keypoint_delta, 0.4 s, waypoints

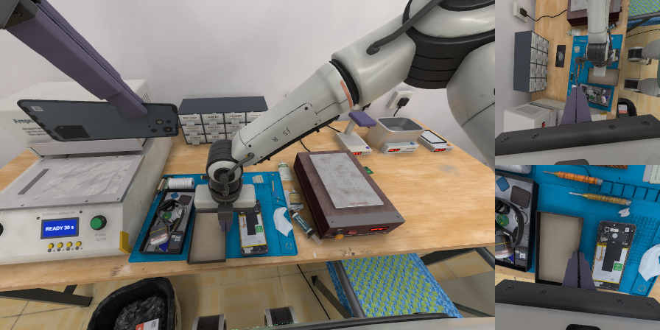R -62 462 205, -9 100 -1, 99 9 7, 2. L -158 107 217, 17 91 37, 30 31 -90, 0. Base. Head -5 46. Camera 487, 0 72 70, 100 0 0

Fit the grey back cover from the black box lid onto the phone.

R490501499514503500523499501 L419517489573482459597475466 B500500500
